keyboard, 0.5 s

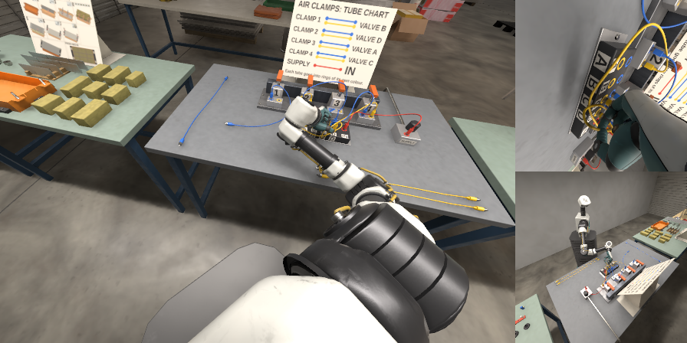R 315 435 512, 91 39 -11, -4 37 93, 0, tips 17 41 105, 20 49 107, 6 45 63, -10 43 56, -22 42 51. Base. Camera 504, 5 82 58, 100 -6 0

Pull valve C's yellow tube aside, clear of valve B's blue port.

> z14 thumb -3 -32 13 index -6 36 14 middle 0 -1 11 ring 0 -3 9 little 0 -2 7
